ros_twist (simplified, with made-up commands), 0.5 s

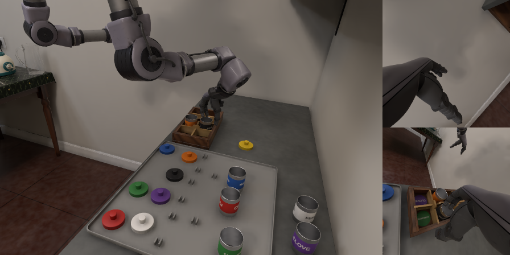R 401 -259 106, 3 -1 -100, 28 96 0, 61, tips 15 9 124, 24 85 125, 5 84 125, -11 40 65, -27 38 59. L 454 349 131, 1 45 -89, -96 -26 -14, 96, tips 15 12 123, 26 -105 124, 5 -106 125, -16 -106 122, -40 -102 103. Base. Camera -246 -786 503, 64 61 -47, 71 -70 5

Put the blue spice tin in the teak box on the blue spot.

right_twist: {linear: {x: -0.115, y: -0.189, z: -0.011}, angular: {x: 0.00, y: 0.01, z: 0.50}}
right_gripper: {position: 0.061}
right_thumb: {thumb_x: 0.000, thumb_y: 0.000, thumb_z: 0.000}
right_index: {index_x: 0.000, index_y: 0.000, index_z: 0.000}
right_middle: {middle_x: 0.000, middle_y: 0.000, middle_z: 0.000}
right_ring: {ring_x: 0.000, ring_y: 0.000, ring_z: 0.000}
right_little: {little_x: 0.000, little_y: 0.000, little_z: 0.000}
left_twist: {linear: {x: 0.000, y: 0.000, z: 0.000}, angular: {x: 0.00, y: 0.00, z: 0.00}}
left_gripper: {position: 0.096}
left_thumb: {thumb_x: 0.000, thumb_y: 0.000, thumb_z: 0.000}
left_index: {index_x: 0.000, index_y: 0.000, index_z: 0.000}
left_middle: {middle_x: 0.000, middle_y: 0.000, middle_z: 0.000}
left_ring: {ring_x: 0.000, ring_y: 0.000, ring_z: 0.000}
left_little: {little_x: 0.000, little_y: 0.000, little_z: 0.000}
cmd_vel: {linear: {x: 0.000, y: 0.000}, angular: {z: 0.000}}
